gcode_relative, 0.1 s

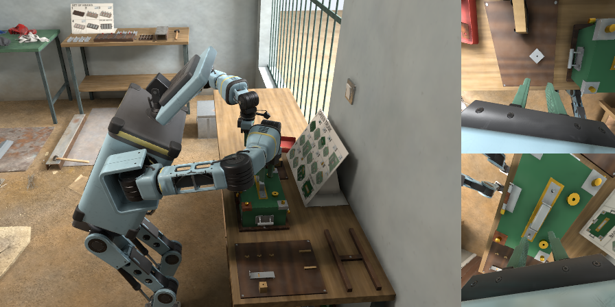R 513 -13 181, -3 -1 -100, 72 70 -2, 40. L 454 278 172, 0 1 -100, -19 -98 -1, 32. Base. Camera 352 -1317 1089, 1 85 -52, 100 -2 0

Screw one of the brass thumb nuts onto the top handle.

T1 G91 G1 X5.1 Y-5.4 Z-2.3 A0.4 B-0.3 C9.2 S39.9
